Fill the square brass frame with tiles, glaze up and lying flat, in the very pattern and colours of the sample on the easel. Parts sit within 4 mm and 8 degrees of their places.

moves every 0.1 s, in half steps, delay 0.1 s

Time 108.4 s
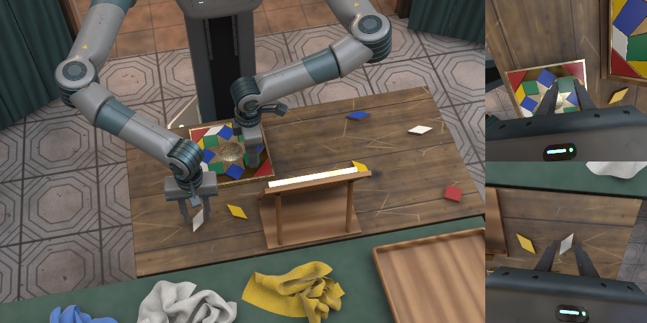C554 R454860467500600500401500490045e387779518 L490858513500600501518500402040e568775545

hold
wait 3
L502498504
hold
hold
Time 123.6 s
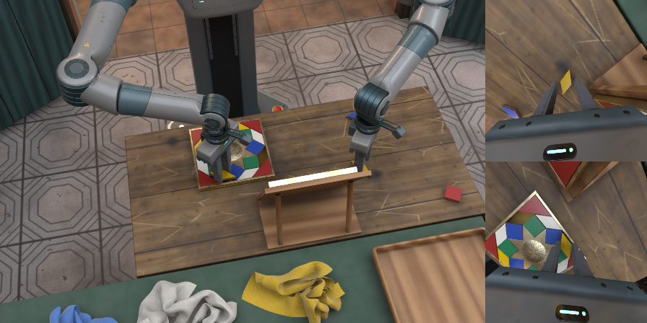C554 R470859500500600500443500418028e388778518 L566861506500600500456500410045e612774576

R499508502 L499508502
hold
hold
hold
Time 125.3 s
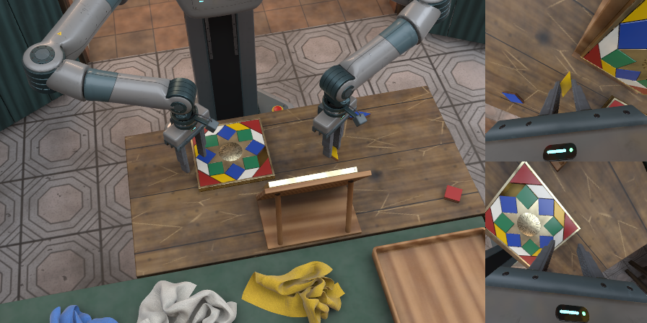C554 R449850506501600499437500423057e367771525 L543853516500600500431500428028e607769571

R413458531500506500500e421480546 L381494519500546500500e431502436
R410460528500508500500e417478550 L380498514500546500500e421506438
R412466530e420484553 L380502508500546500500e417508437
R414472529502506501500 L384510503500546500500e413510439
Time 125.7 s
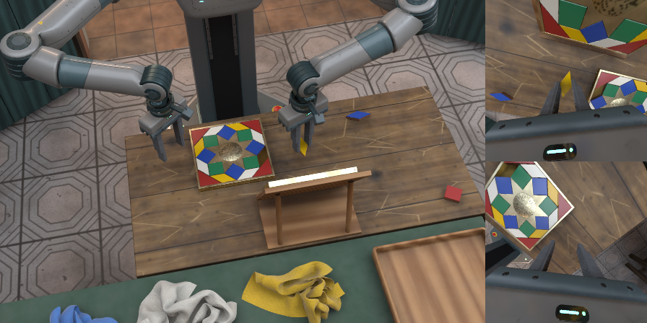C554 R435843511500600499434500425057e352767533 L523852519500600500414500450028e596769561

R418480528502506501500 L391518499500544500500
R428488525502506501500 L406522496500538500500
R443496520 L426524494500528503500
R463500513500504500500 L452520498500518503500
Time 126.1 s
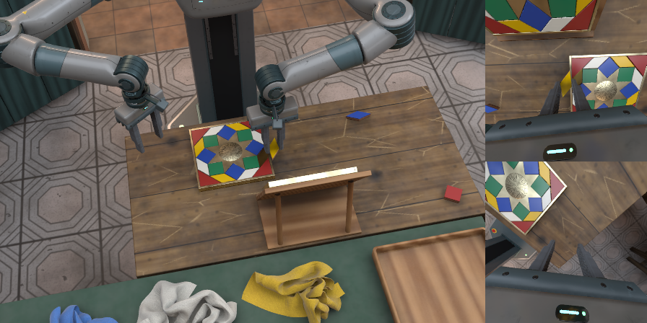C554 R420839515500600500431500428057e340765542 L504855519501600500403501474028e581771551

R482502508500502500500 L477512499
L493504502499504502500
hold
hold
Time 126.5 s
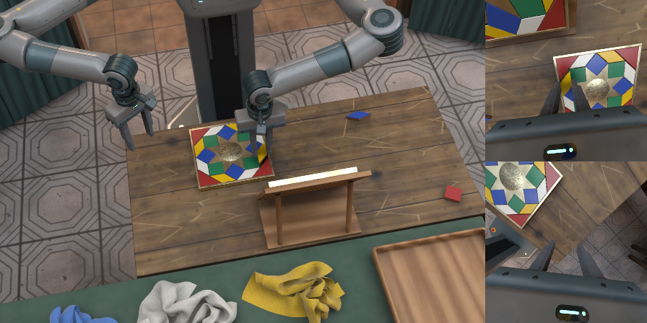C554 R415839517501600500430500429057e335766546 L498858518500600500402500482028e576773548

hold
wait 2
R506496502 L504498501
L506498502
hold
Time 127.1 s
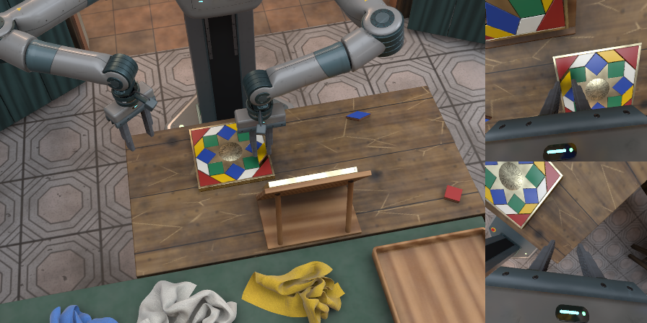C554 R415839517500600500430500429057e336766546 L498858518500600500402500482028e576773548

hold
hold
R500498503 L500508503
L500518503
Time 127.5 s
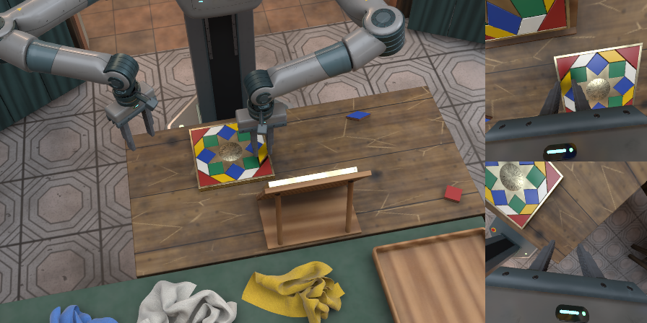C554 R416839517500600500430500429057e336766546 L498858518500600500402500482028e576773548

L500522503
L502518501
hold
hold
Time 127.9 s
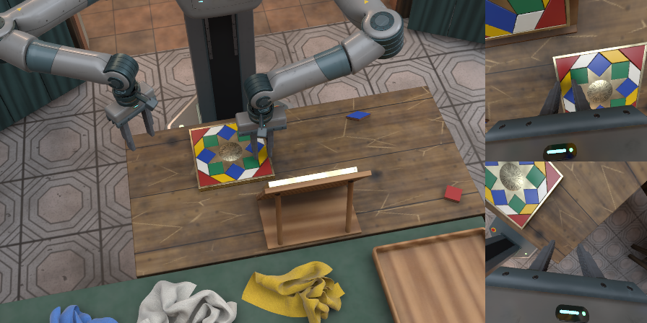C554 R415839517500600500430500429057e336766546 L498861518500600500402500482028e576775548

hold
L500498503500500500529
hold
hold
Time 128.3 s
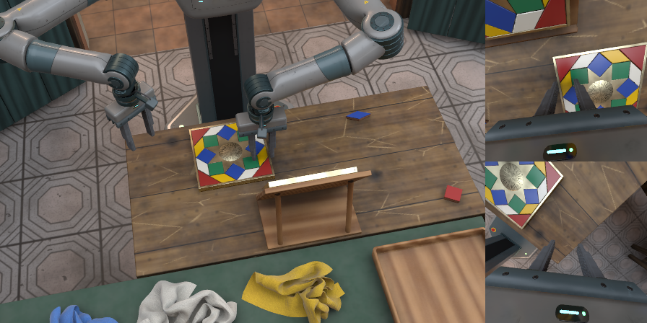C554 R415839517500600500430500429057e336766546 L498862518500600500402500482054e576776548

hold
L506496505
L533480520
L561462536
L585440549
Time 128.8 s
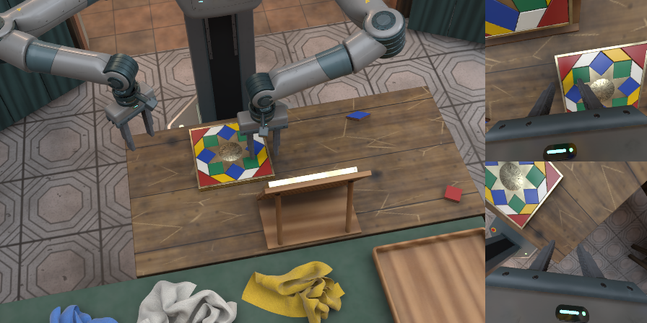C554 R415839517500600500430500429057e336766546 L500860520500600500402500482057e577775549

L592428555
L594422557e587446561
L594424557
L592432555
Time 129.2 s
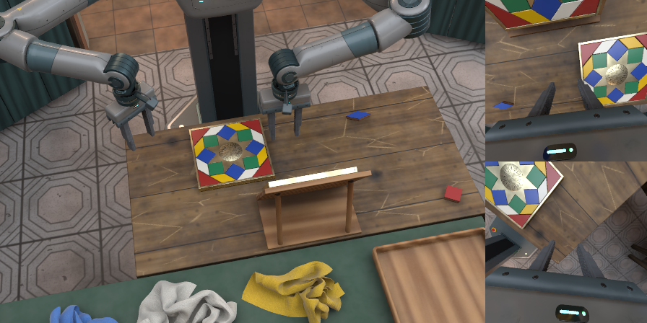C554 R416839517500600500430500429057e336766546 L516848529499600500402499482057e592768558

L589444553
L577464545
L559480535
L536492523
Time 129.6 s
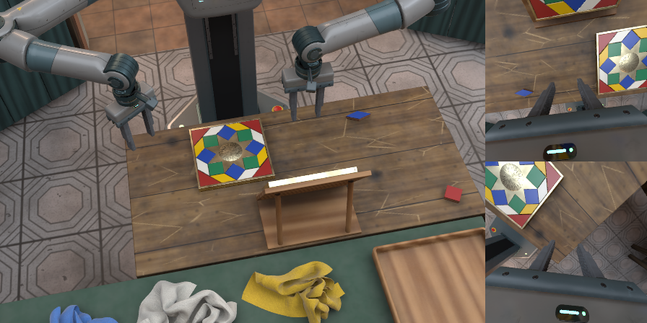C554 R416839517500600500430500429057e336766546 L530840537499600500402499482057e606762571

L516496511
hold
hold
hold
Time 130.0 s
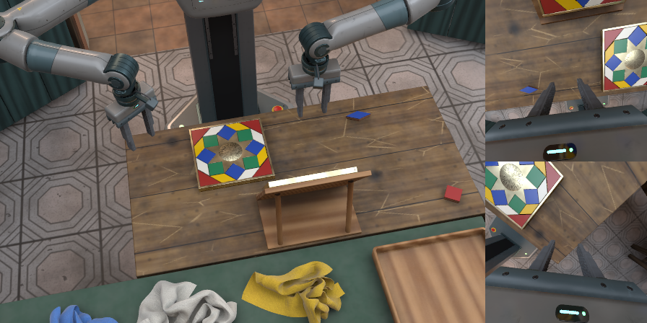C554 R416839517500600500430500429057e336766546 L533839539500600500402500482057e610762575

hold
hold
hold
hold
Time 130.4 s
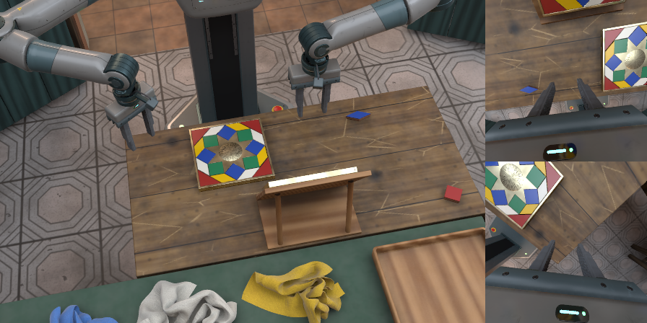C554 R416839517500600500430500429057e336766546 L533839539500600500402500482057e610761575

hold
hold
hold
hold
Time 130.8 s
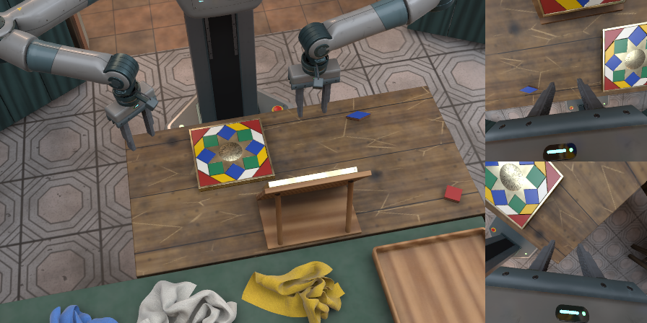C554 R416839517500600500430500429057e336766546 L533839539500600500402500482057e610761575

done
